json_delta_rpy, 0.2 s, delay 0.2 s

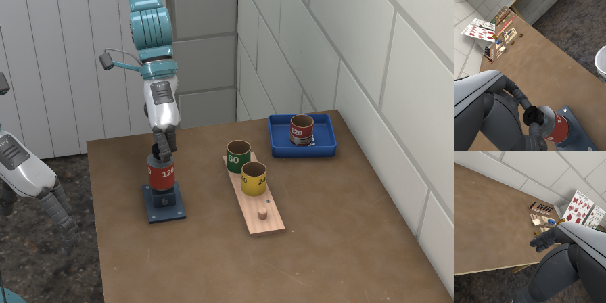R 566 -103 262, 0 0 -100, 100 0 0, 96, tips 15 -12 123, 21 106 124, 4 106 125. L 500 249 119, 0 0 -100, -76 65 0, 14, tips 15 -24 107, 18 -62 109, 7 -45 63. Base. Camera 1141 -562 916, -42 67 -61, 85 53 0

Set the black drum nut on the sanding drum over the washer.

{"left": {"position": {"x": -0.8, "y": 0.6, "z": 4.1}, "rotation": {"roll": 0.1, "pitch": 0.1, "yaw": 17.0}, "grip": 0.20, "thumb": {"thumb_x": -0.1, "thumb_y": 2.5, "thumb_z": -0.4}, "index": {"index_x": -0.3, "index_y": -2.4, "index_z": -0.3}}}
